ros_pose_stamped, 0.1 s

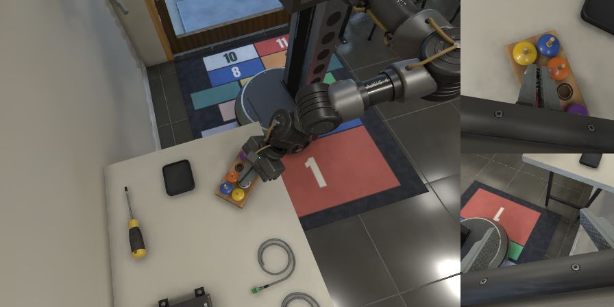R 552 -15 232, -23 77 -60, 88 42 20, 110. L 486 583 53, 61 5 -79, 8 -100 0, 5. Camera 568 826 733, -10 -44 -89, -91 40 -9
right_pose: {position: {x: 0.5520, y: -0.0146, z: 0.2316}, orientation: {x: -0.439, y: -0.779, z: -0.309, w: 0.323}}
right_gripper: {position: 0.1100}
left_pose: {position: {x: 0.4859, y: 0.5828, z: 0.0529}, orientation: {x: -0.946, y: -0.037, z: -0.321, w: 0.015}}
left_gripper: {position: 0.0050}

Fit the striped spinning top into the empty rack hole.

right_pose: {position: {x: 0.5521, y: -0.0145, z: 0.2315}, orientation: {x: -0.439, y: -0.779, z: -0.310, w: 0.323}}
left_pose: {position: {x: 0.4853, y: 0.5833, z: 0.0519}, orientation: {x: -0.947, y: -0.036, z: -0.320, w: 0.014}}
left_gripper: {position: 0.0240}
